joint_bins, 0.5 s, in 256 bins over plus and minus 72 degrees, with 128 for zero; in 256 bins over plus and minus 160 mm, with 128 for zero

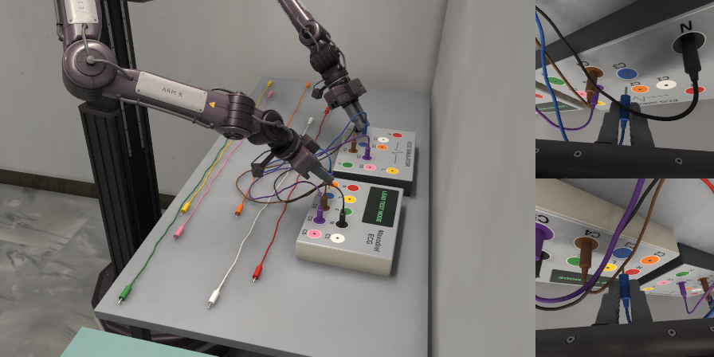R joints 26 33 -56 76 -21 -15 41, 566 -77 107, 52 48 -70, -68 73 0, 12. L joints 23 47 -59 84 -8 -19 58, 564 210 109, 66 -26 -71, 36 93 0, 11. Torso joints 913. Base. Camera 888 -1051 751, -37 76 -54, 90 43 0

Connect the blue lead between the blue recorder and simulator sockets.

128 124 126 119 131 133 124 1 127 123 127 120 131 132 125 0 128 128 128 128
